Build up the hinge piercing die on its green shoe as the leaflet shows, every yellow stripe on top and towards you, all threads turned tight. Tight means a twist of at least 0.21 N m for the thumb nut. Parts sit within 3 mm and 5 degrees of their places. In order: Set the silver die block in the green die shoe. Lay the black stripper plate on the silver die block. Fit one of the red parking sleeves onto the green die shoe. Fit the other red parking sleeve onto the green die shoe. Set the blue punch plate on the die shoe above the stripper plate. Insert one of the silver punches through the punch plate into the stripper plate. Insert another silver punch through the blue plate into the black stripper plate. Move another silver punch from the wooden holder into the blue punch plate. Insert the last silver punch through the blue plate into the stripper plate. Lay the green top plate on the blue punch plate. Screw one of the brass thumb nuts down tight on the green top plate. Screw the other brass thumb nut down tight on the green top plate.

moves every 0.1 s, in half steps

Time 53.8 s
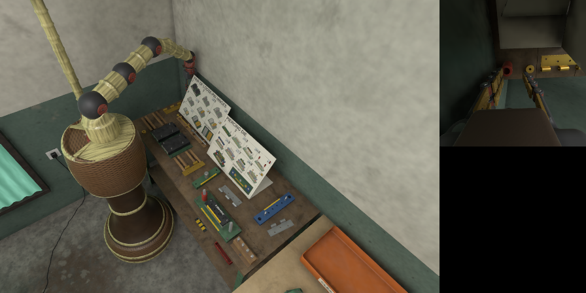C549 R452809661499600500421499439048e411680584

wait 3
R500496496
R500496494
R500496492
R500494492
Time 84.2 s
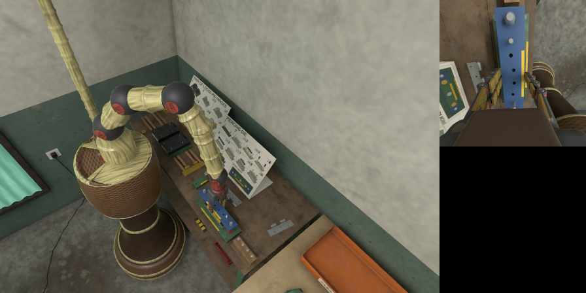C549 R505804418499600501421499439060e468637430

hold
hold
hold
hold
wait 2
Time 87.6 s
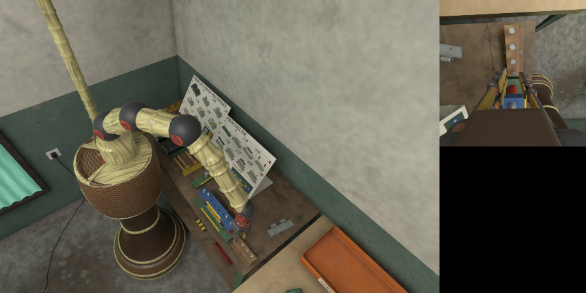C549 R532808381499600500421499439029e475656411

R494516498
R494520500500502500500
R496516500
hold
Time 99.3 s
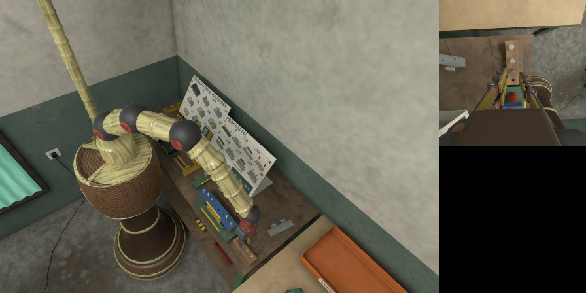C549 R537807374499600500421499439029e475659409

hold
R496502502
R496510500
R496520500
R498524500
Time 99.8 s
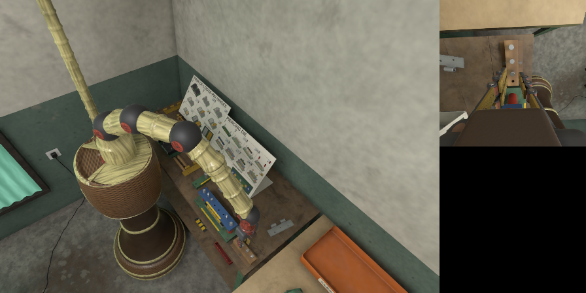C549 R537809374499600500421499439029e475661408

R496522502
R496514502
R498502502500502498500
hold
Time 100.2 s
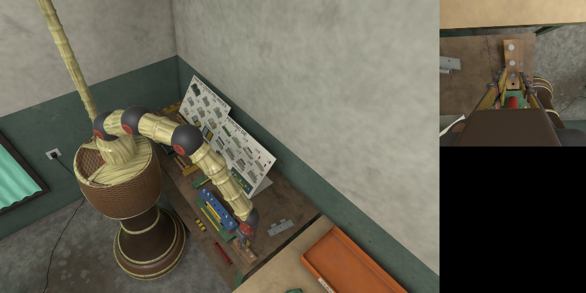C549 R537813374499600500421499439029e476664408

hold
R496496500500500500471
hold
hold
hold
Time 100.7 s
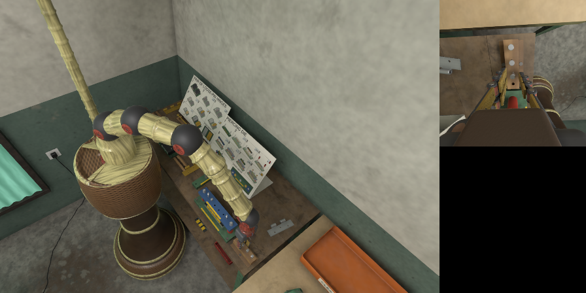C549 R537813374499600500420500439029e476664408

hold
hold
hold
hold
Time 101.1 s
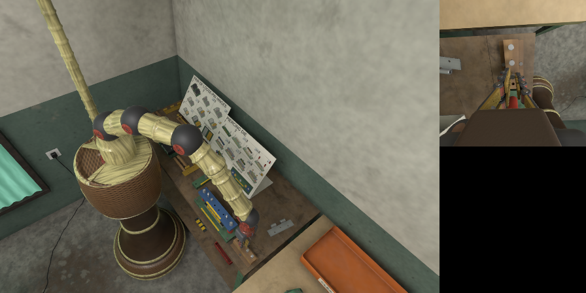C549 R537813374499600500420500439011e476664408

hold
hold
hold
hold
R498484502
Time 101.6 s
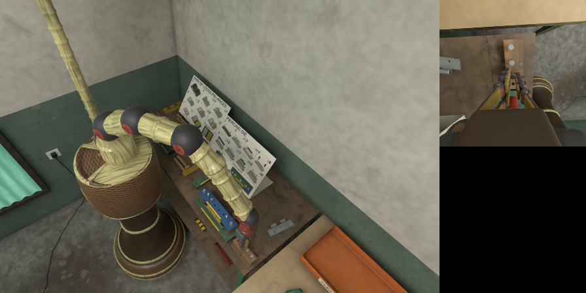C549 R537813374499600500420500439010e476664408

R498468502
R498442500
R496420502
R490394508
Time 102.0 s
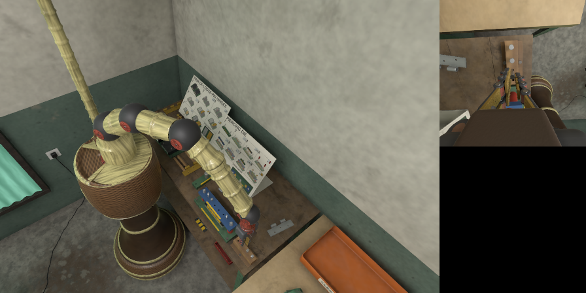C549 R537806374500600500420500439010e474656409

R483378519
R471378535
R457394551
R440420574
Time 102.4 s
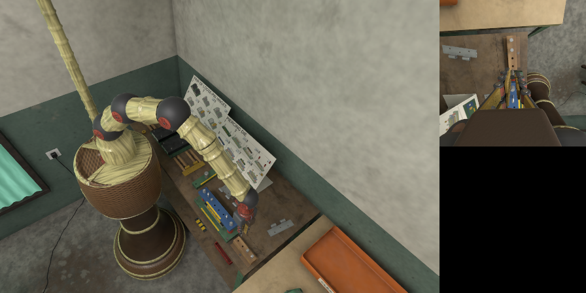C549 R532781380501600499420500440010e465637416

R429444590
R419466602
R417482606502498502500
R415496606
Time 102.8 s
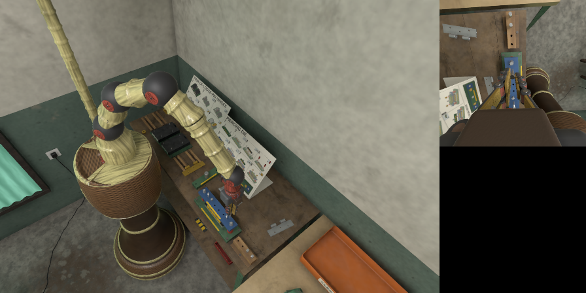C549 R518773399500600499421500439010e455623427

R417506602
R429520590
R442534572
R461546547
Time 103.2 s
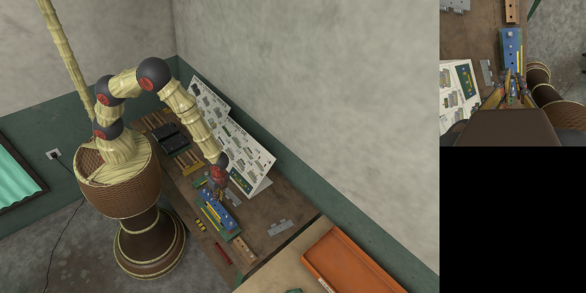C549 R504777418500600499421499439010e451619435

R479548525
R490538510
R494524504
R496512502
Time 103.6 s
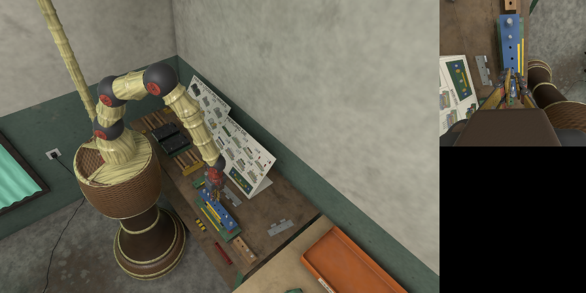C549 R502786421499600500421499439010e455623435

R496506502
hold
hold
hold
R498500500
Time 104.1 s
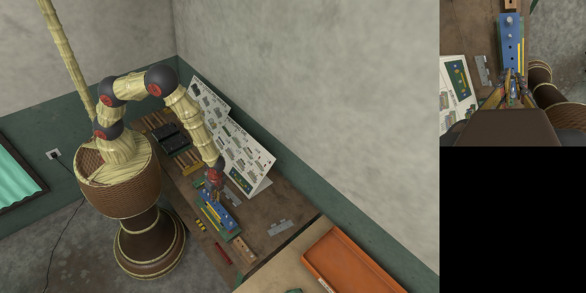C549 R502787421500600500421500439010e456624435

R496504500
R496506502
R498508502
R498508502
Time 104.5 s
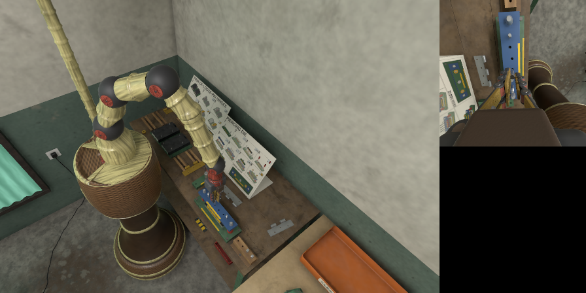C549 R502788421499600500421500439010e457625435

R498510500
R498508500
R498508500
R496508500
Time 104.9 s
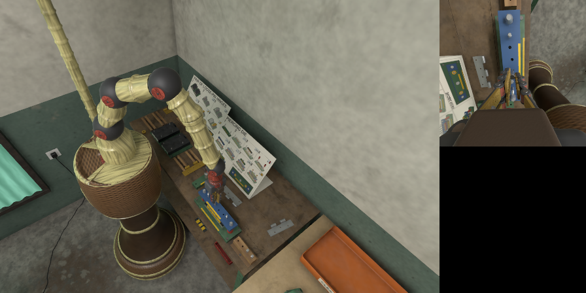C549 R502791421499600500421500439010e458627434

R496510502
R496510502
R498510502
R498508500
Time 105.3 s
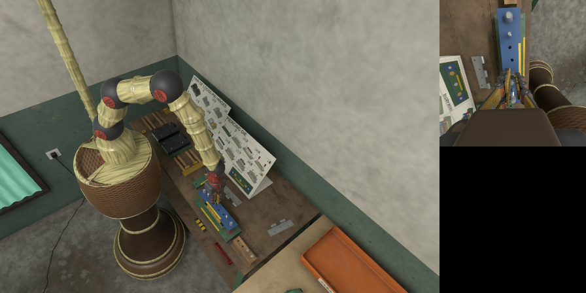C549 R502794421499600500421499439010e460629434

R498508500
R498508500
R498510500
R498510500
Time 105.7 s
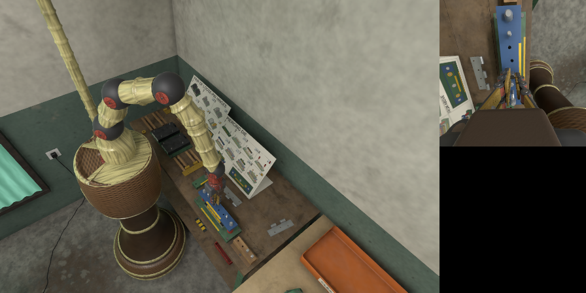C549 R502796421499600500421500439010e461631433

R498508500
R498508500
R498508500
R498510500
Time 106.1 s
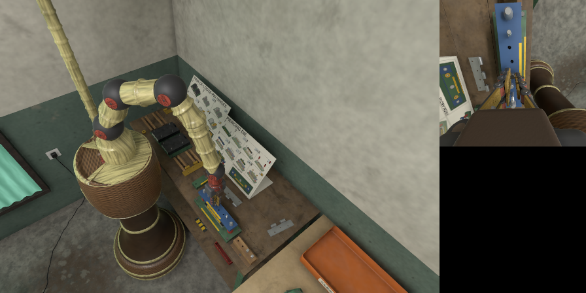C549 R502798421499600500421500439010e462633433

R498508500
R498508500
R498508500
R498506500
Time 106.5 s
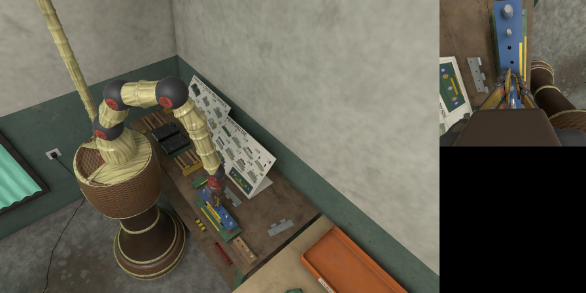C549 R502801421499600500421500439010e464635433

hold
R498496500
hold
hold
hold
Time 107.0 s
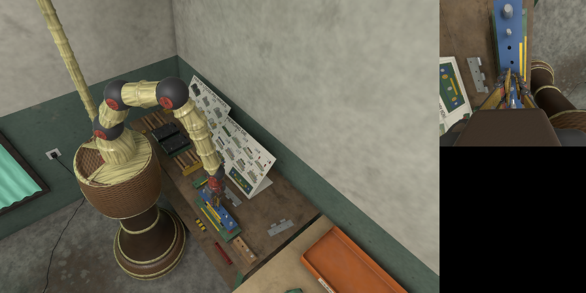C549 R502801421499600500421500439010e464635432

hold
hold
R498496500500500500510
R498496500500500500509
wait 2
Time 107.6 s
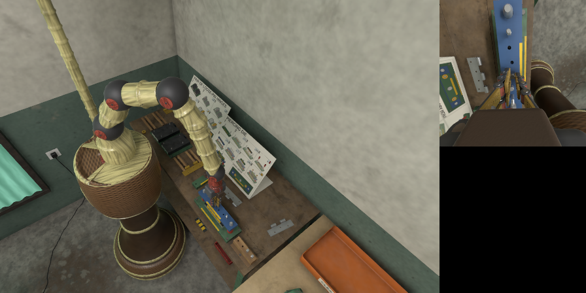C549 R502801421499600500421500439012e464635432

hold
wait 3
R496498502
hold
R496498502
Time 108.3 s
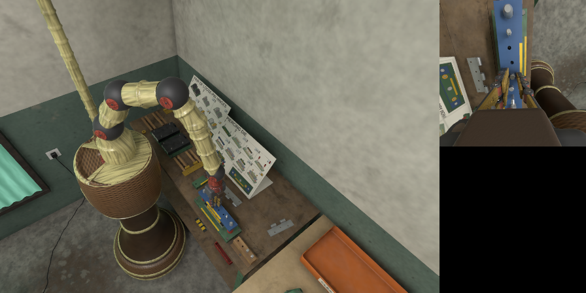C549 R502801421499600500421500439019e464635433

R496498502
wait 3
R498484502500500500510
R498468500
R508448488
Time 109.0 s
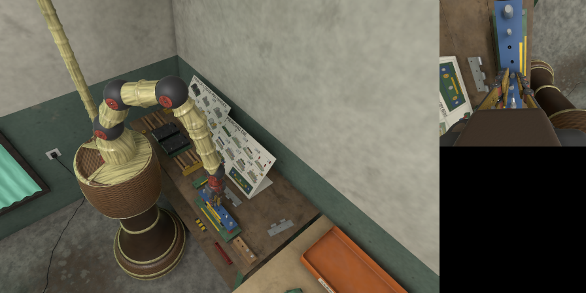C549 R502800421499600500421499439019e463633433

R517436474
R542442445
R560458420
R575482402
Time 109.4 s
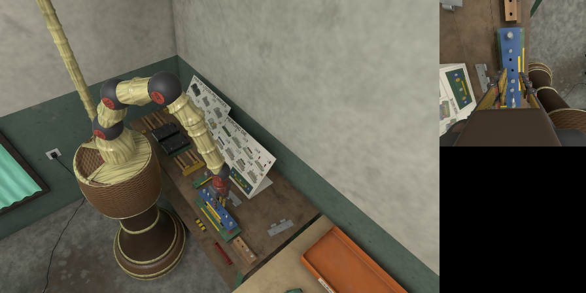C549 R509789411499600500421500439029e460629429

R581496394
R581506392498500500500
R581506394
R579512398
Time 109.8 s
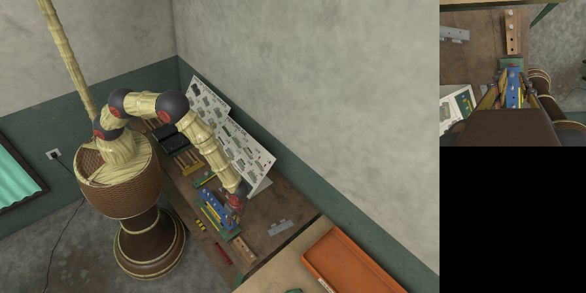C549 R526790390498600501421499439029e466639418

R575520400
R566534412
R552544428
R535550455
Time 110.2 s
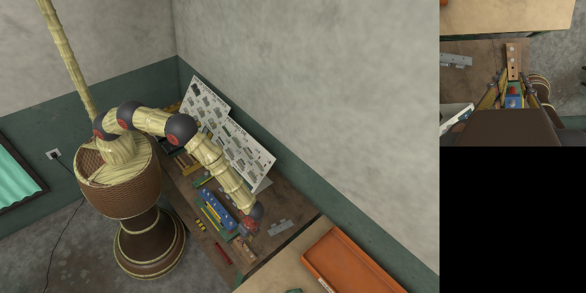C549 R540796371498600501421499439029e473655409

R519548475
R506538494
R500524500
R498512502
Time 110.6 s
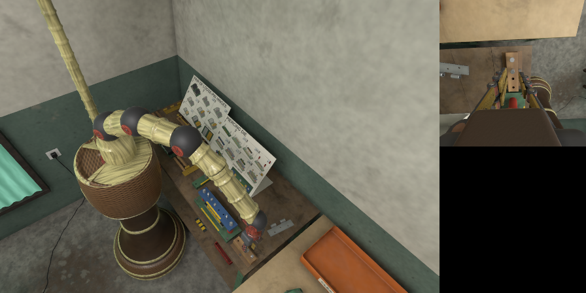C549 R542805368499600500421499439029e475664406

R498508502
hold
hold
R496496500
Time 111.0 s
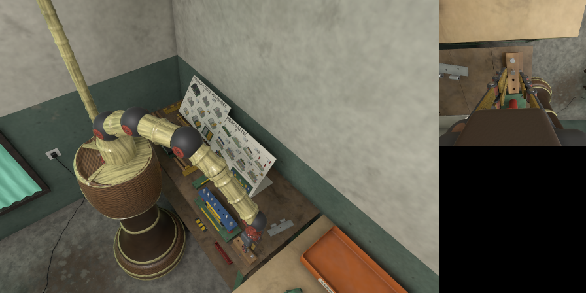C549 R543806368499600500421499439029e476665406

hold
hold
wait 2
R498494502
hold
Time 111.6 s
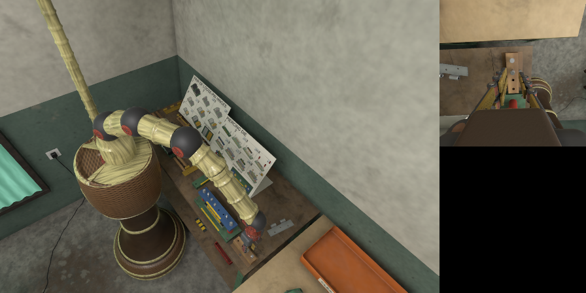C549 R542806368499600500421499439029e475665406

hold
hold
R496502500
R496510500
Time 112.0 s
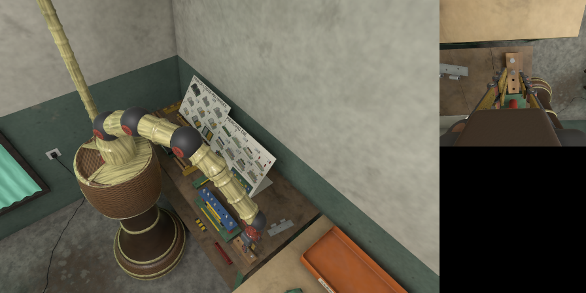C549 R542807368499600500421499439029e475665406

R496522500
R498526500
R498522500
R498512500
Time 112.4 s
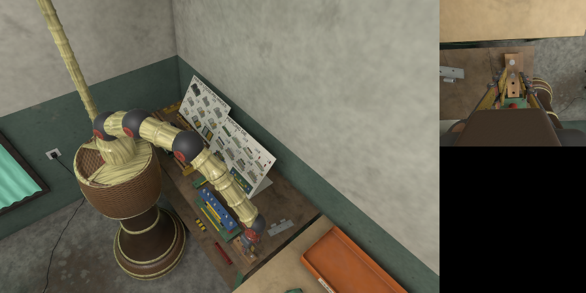C549 R542812368499600500421499439029e477669405

hold
hold
R496496502500502498471
hold
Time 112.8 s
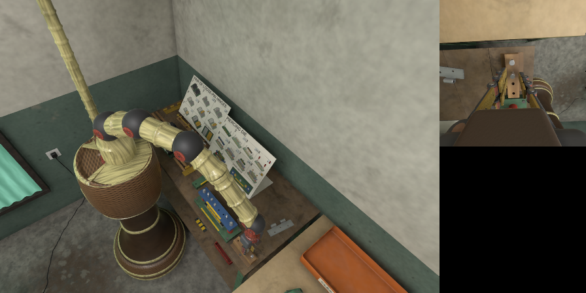C549 R542813368500600500420500439029e477669405

hold
hold
hold
hold
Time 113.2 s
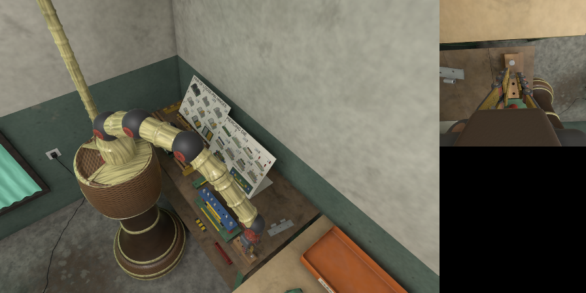C549 R542813368500600500420500440012e477669405

hold
hold
hold
hold
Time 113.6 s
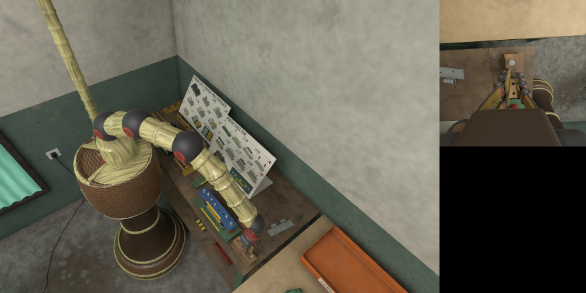C549 R542813368500600500420500440010e477669405

hold
hold
R498482500
R498464500
R498434502
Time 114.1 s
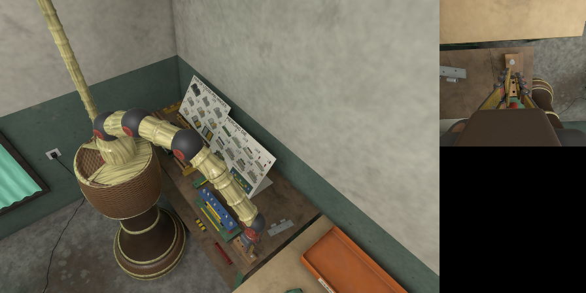C549 R543810368500600500420500440010e476667405

R492414506
R485390518
R469382535500498502500
R450392561
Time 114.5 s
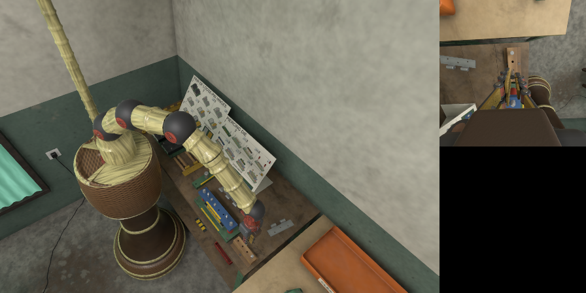C549 R539788372500600499421500439010e470651410

R432414584
R419440602
R415456608
R411472613
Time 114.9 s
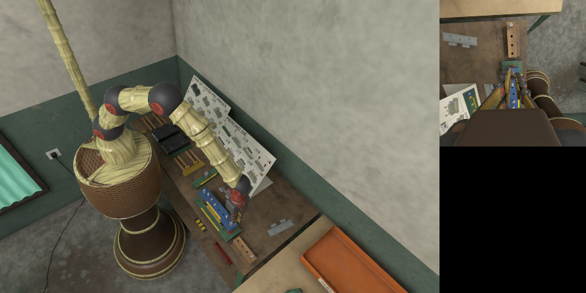C549 R524777392500600499421500439010e460631421

R413482611
R419500600
R428516586
R450536559
